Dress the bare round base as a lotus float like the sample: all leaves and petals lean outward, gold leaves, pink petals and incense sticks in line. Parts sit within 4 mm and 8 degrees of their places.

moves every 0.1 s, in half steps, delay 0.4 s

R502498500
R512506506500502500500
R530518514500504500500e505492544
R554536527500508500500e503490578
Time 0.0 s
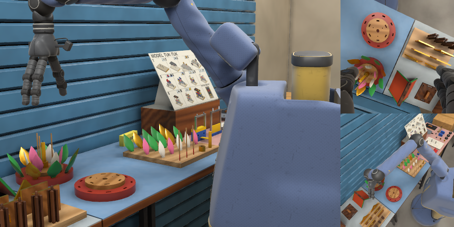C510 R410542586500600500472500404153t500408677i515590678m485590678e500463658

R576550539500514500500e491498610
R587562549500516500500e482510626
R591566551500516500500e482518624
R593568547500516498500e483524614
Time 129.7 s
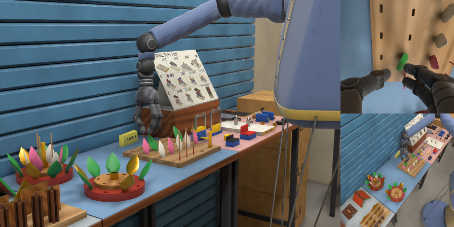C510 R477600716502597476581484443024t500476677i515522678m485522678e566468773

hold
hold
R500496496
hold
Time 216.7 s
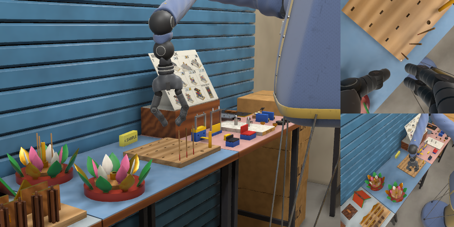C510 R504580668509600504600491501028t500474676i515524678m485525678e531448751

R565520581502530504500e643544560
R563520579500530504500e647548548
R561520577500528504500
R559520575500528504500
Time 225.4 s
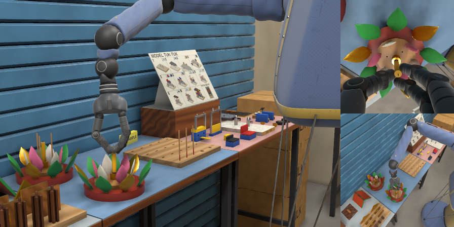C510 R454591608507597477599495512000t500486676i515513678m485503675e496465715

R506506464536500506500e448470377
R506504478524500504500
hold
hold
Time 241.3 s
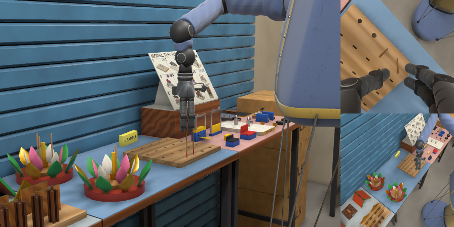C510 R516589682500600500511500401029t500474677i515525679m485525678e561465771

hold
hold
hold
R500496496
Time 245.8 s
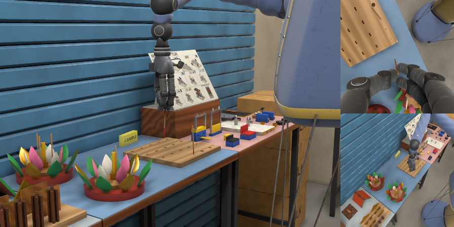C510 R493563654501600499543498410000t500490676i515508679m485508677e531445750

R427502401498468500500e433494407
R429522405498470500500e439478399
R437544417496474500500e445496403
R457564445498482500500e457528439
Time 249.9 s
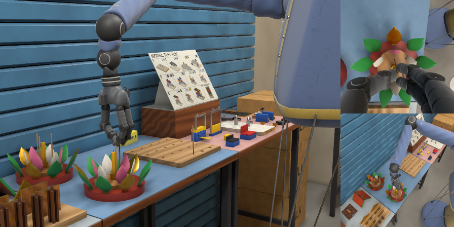C510 R457584611507600497581492442000t500490676i515508679m485508677e491452702

R498510498t500501500i500496499
R500506498i500499500
Rt500500499i500501500m500501500
Rt500498500i500502500m500503500
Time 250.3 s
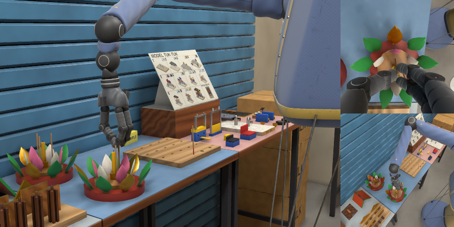C510 R457586611507600497581492442000t500490676i515508679m485508677e491453701

Rt500496500i500504500m500504500
Rt500495500i500505500m500505500
Rt500491500i500510500m500509501
Ri500508499m500507501
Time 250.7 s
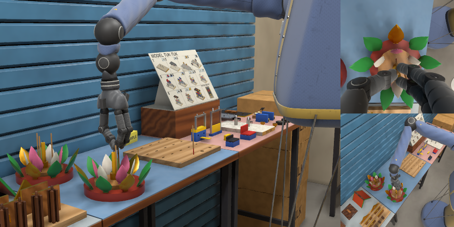C510 R456587611507600497581493442000t500490677i515509679m485509677e491454702

hold
Rm500502500
hold
Rm500501500
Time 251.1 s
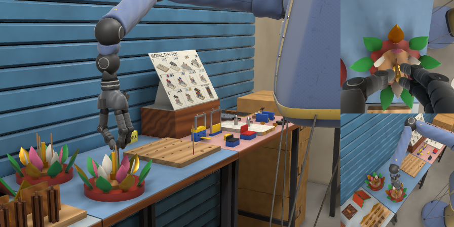C510 R456587611507600497581493442011t500482677i515516679m485516678e491454702

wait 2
R502486498
R502472498
R502458496e506472502
R506448500t500496500i500504500m500504500
R518446520502508500500t500494500i500505500m500506500
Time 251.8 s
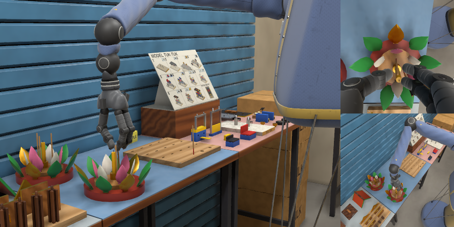C510 R456586611507600497581493442018t500479677i515520678m485519678e491453702

R537452544502520500500t500495500i500505500
R559468573502532502500
R577486595504540502500e561498597
R583498603504544500500e569504603
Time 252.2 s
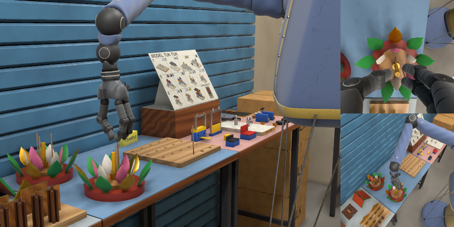C510 R458577612506600497580493440024t500476677i515522678m485522678e494447704

R583502603504546500500e575510603
R585510603504546498500e581518603
R585516601504546498500e587524601
R583520599504546500500e593528599
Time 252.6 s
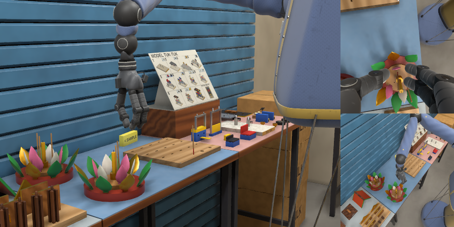C510 R470573628504600498564496423029t500474677i515525678m485525678e503445719

R583520601504544500500e603528599
R585518603504544500500e611530593
R583516601504544500500e621528591
R581516599502544500500e631528584
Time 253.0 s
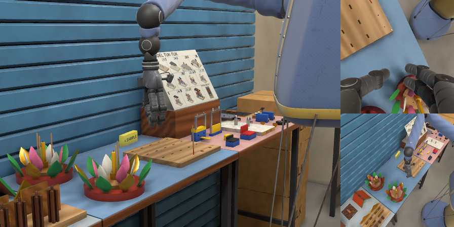C510 R490576653502600498530498405029t500474677i515525678m485525678e525449746

R579512597502544502500e639530576
R575510589504540502500
R567510579504536500500
R547522553502524500500
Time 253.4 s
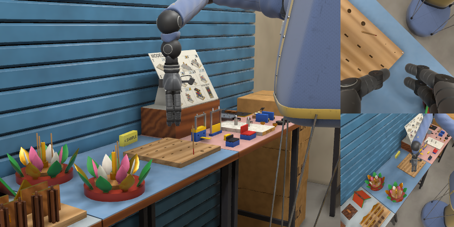C510 R506580672501600499502499400029t500474677i515525678m485525678e544453760

R524536528502512500500
R508542508
R502536500502502500500
R502520498e502508500
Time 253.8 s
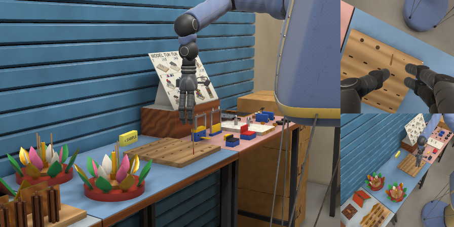C510 R521583691500600499473499404029t500474677i515525678m485525678e572460774

R504506498500500500500
hold
hold
hold
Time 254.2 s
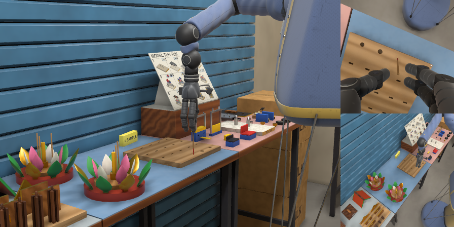C510 R522592693500600500470500405029t500474677i515525678m485525678e576465776

hold
R498496496
hold
hold
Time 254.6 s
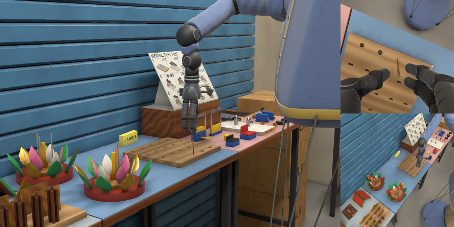C510 R523592694500600500470500405029t500474677i515525678m485525678e576465776

hold
R498500496t500506500i500495500m500495500
R496500496
Ri500495500m500495500
Rt500505500i500495500m500495500
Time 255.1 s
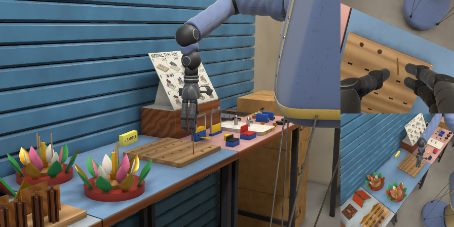C510 R522592693500600500470500405029t500474677i515525678m485525678e576465776

Rt500505500i500495500m500495500
Rt500505500i500495500m500495500
Rt500505500i500495500m500495500
Rt500505500i500495500m500495500
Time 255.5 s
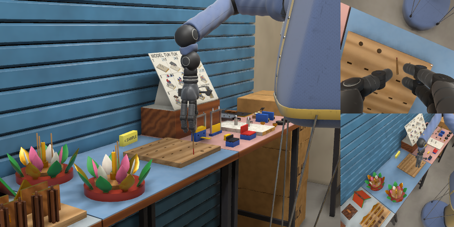C510 R521592693500600500470500405019t500479677i515520678m485520678e575465776

Rt500505500i500495500m500495500
Rt500505500i500495500m500495500
Rt500504500i500495500m500495500
Rt500502499i500498499m500499499
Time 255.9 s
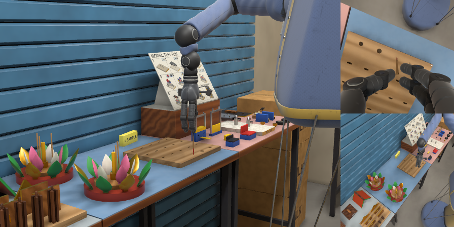C510 R522592693500600500470500405007t500485677i515515678m485515678e575465776

Rt500503499i500498499m500499499
R506498498500500504500t500503498
R508498498500500506500t500504499i500497499m500498500
R508496498500500506500t500503499
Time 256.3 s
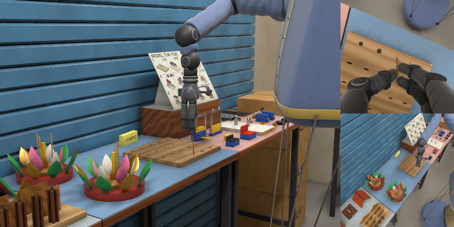C510 R521592693500600500470500405000t500490677i515510679m485509678e575465776

Ri500496499
hold
hold
hold
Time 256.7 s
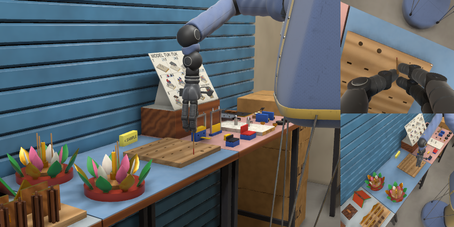C510 R522592693497600500470499405000t500492676i515510678m485508677e578466776

hold
R504498500
hold
hold
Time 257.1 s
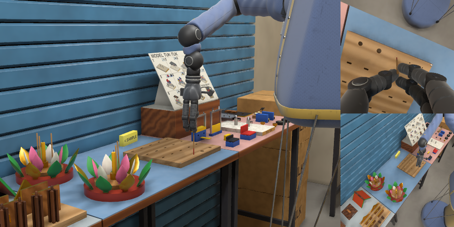C510 R522592693497600500470499405000t500492676i515510678m485507677e578466777

hold
R502490496
R502480496
R502472498
R500464496
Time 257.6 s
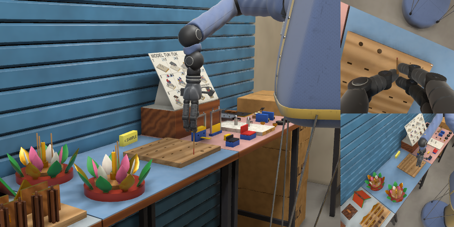C510 R523592694497600500470499405000t500492676i515510678m485507677e579466777

R492450486
R480434472500498500500e480464490
R459424448500494498500e442446477
R441420429500490498500e412442461
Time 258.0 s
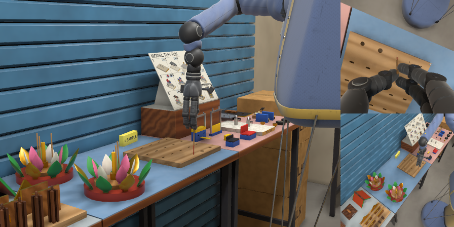C510 R523587693497600500470499405000t500492676i515510678m485507677e580464777

R431420417500488498500e401438451
R429424415498488498500e409440447
R427432413498488498500e409446441
R425444409498488498500e405454435
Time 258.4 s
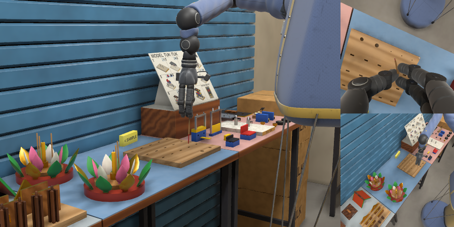C510 R516574686497600499473498404000t500492676i515510678m485507677e573457774

R421462403498486498500e399464425
R417478399498486498500e399476421
R415490399498486498500e403488419
R415496399496486500500e411496419
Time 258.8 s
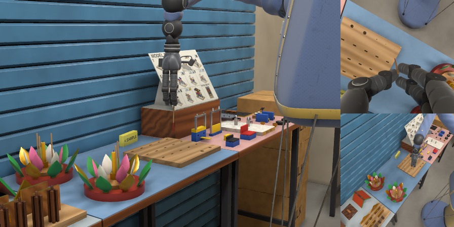C510 R498558666499600499483498401000t500492676i515510678m485507677e545441758

R417506399496488500500e415506419
R419516401496486500500e417514415
R421534403498486502500e419526415
R421546405498488502500e423534415
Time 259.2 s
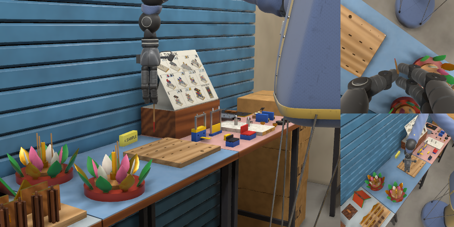C510 R482556648501600498492498400000t500492676i515510678m485507677e528436744

R425560411496488502500e431544419
R429566417496488502500
R437564425498490502500
R447558435498492502500
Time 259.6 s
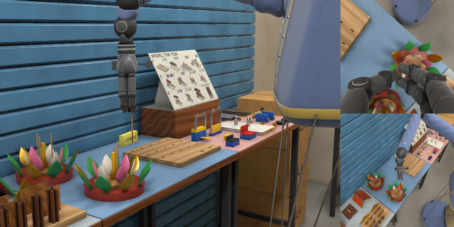C510 R464561627502600496502496400000t500492676i515510678m485507677e508438724

R465550456498494502500
R482540478e484528476
R494522494
hold
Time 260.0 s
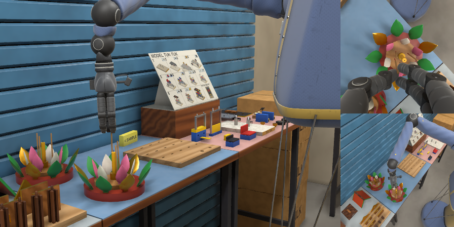C510 R449575610504600495510495401000t500492676i515510678m485507677e494447705

R502498500
hold
hold
R502500498498500500500
